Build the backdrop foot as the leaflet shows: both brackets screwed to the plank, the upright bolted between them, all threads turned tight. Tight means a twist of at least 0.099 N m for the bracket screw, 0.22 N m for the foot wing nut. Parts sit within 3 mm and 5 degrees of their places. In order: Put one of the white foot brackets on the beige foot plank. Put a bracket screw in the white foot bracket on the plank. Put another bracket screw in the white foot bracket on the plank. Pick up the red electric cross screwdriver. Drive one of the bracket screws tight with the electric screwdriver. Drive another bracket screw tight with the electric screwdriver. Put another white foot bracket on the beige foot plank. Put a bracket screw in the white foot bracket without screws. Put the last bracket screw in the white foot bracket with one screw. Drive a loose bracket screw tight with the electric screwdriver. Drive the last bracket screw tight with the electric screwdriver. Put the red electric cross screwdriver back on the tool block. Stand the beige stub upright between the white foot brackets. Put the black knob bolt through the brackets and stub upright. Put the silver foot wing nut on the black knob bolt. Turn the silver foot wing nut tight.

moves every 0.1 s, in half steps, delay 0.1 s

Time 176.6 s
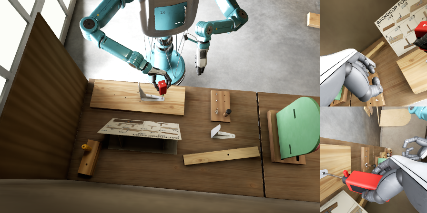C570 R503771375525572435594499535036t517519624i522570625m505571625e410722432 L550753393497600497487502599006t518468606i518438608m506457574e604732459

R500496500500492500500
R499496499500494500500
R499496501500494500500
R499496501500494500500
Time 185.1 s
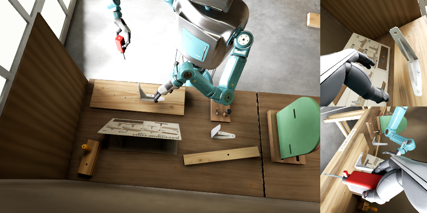C570 R442759438468572439588498452036t516519624i522570625m505571625e454730545 L508770360493600494588509547074t515495625i521408626m504406625e593767359

L572522484492536503500t500488500i500511500m500512500
L572522484493536501500t500495500i500511500m500512500
L572524484493538501500t500497500i500509500m500506500
L572524484492538503500t500498500m500505500
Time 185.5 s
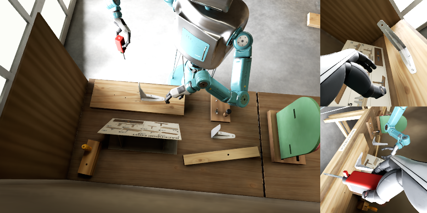C570 R442759438468572439588498452036t516519624i522570625m505571625e454730545 L522774357489599491596512523051t515485625i521419626m504418625e610769358

L572522484492536503500m500504500
L571522486492536503500t500501500m500501500
L572522484493538501500t500497499i500504499m500501499e588482525
L572522484493538501500t500498500i500501500m500501500
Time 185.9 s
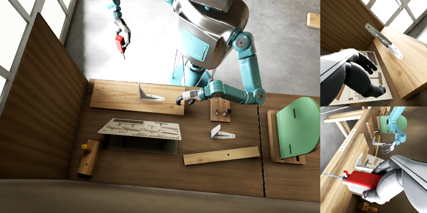C570 R442759438468572439588498452036t516519624i522570625m505571625e454730545 L537779354484598488599516495045t515484625i521424626m504424625e632767361

L572522484492538503500t500496500i500502500m500502500
L572524484492538503500t500499500i500498500m500501500
L572524484490536501500
L572522484490536501500
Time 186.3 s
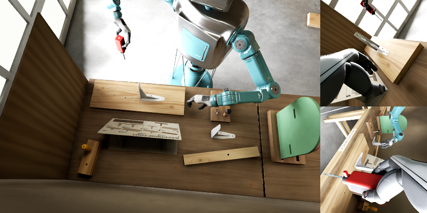C570 R442759438468572439588498452036t516519624i522570625m505571625e454730545 L553784350478597487593517467041t516481624i521426626m504425625e649762367

L571520483492538503500
L568520483492538503500
L565522480490538501500
L561522476489538503500
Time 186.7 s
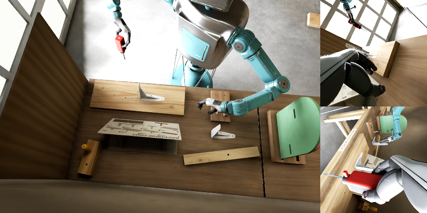C570 R442759438468572439588498452036t516519624i522570625m505571625e454730545 L567788347472595487580516442042t516481624i521424625m504425625e658756372

L556520471490538504500
L551520469492538503500
L545518466492538503500
L542518463490538504500
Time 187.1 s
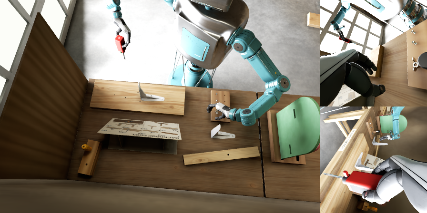C570 R442759438468572439588498452036t516519624i522570625m505571625e454730545 L579792341465593489560513421042t516481624i521424625m504425625e658758373

L539516460490538504500
L537516457490538504500
L534516455490538504500
L531516455490538504500e457494466
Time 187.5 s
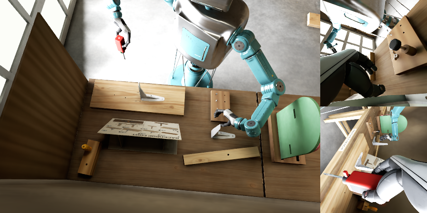C570 R442759438468572439588499452036t516519624i522570625m505571625e454730545 L588795332458590493535510407042t516481624i521424625m504425625e652760368

L529516453489538503500e460480463
L531514455489536503500e459476465
L528514457492534503500e457472469
L522512463492530503500e462464468
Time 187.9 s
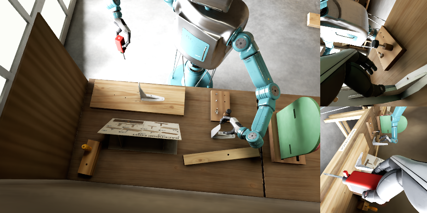C570 R442759438468572439588499452036t516519624i522570625m505571625e454730545 L594799323453588500508504400042t516481624i521424625m504425625e643758361

L514506477494518500500e477472480
L506500491497506500500
L501500499
hold
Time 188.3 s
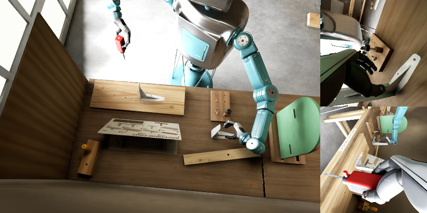C570 R442759438468572439588499452036t516519624i522570625m505571625e454730545 L598800318451587503494500400042t516481624i521424625m504425625e637752357

L497504500t500498500i500502500m500502500
L486520500499500499500t500495500i500505500m500504500
L476540502
L470548502500502497500t500498500i500501500m500500501
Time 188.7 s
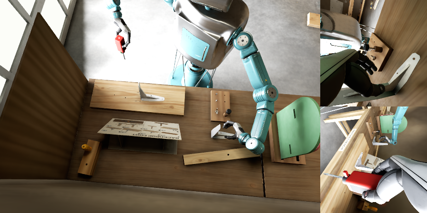C570 R442759438468572439588499452036t516519624i522570625m505571625e454730545 L596803318452587503494500400036t516479624i521427625m504427625e636754357

L470548502t500494499i500503499m500501500
L475544503t499500500i500501500m500500501
Rt503534489 L479538502t500496499i500504499m500502499
L483532500t500502501i500500501m500501500
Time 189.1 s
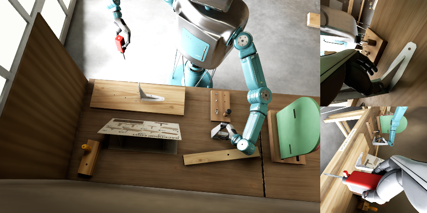C570 R442759438468572439588499452036t516519624i522570625m505571625e454730545 L590812318452588503493500400031t516475624i521430625m504428625e631758356

L486526500m500501500
L493516501
Lt500501500
L500500500
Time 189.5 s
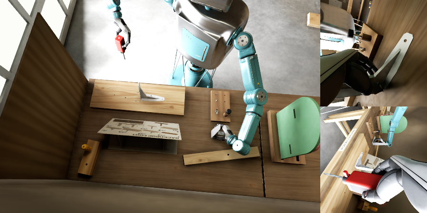C570 R442759438468572439588499452036t516519624i522570625m505571625e454730545 L587818318453588503493500400032t515477625i521430626m504429625e627760356

hold
Lt500496500i500504500m500503500
Lt500495500i500506500m500505500
Lt500495500i500506500m500505500
Lt500495500i500507500m500505500
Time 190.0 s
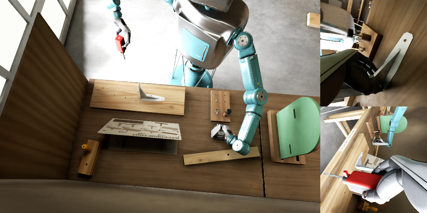C570 R442759438468572439588499452036t516519624i522570625m505571625e454730545 L587818318453588503493500400027t515474624i521433626m504432625e627760356

Lt500496500i500507500m500505500
Lt500496500i500507500m500505500
Lt500496500i500507500m500506500
Lt500495500i500507500m500506500
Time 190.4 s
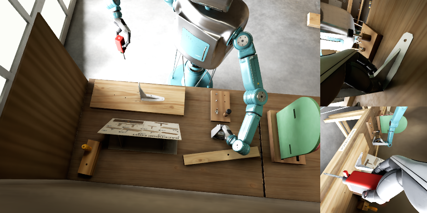C570 R442759438468572439588499452036t516519624i522570625m505571625e454730545 L587818318453588503493500400015t516469624i521441626m504438626e627760356

Lt499495500i500501499m500506500
Lt499500500m500506500
Lt500498499i500501498m500501499
Lt501490497i500511498m500503498
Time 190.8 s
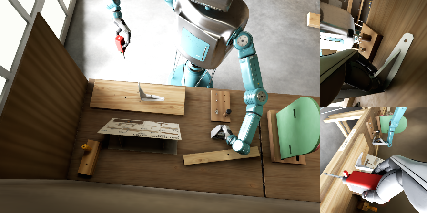C570 R442759438468572439588499452036t516519624i522570625m505571625e454730545 L587818318453588503493500400009t515467625i521443626m504444626e627760356

Lt502481494i499515496m500504497
Lt502476492i499518494m500507497
Lt502477491
Lt502477491i498517493
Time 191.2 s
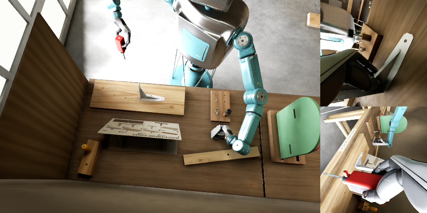C570 R442759438468572439588498452036t516519624i522570625m505571625e454730545 L587817318453588503493500400006t515466625i522446626m504445625e627760356

hold
hold
L500478500
L500454500
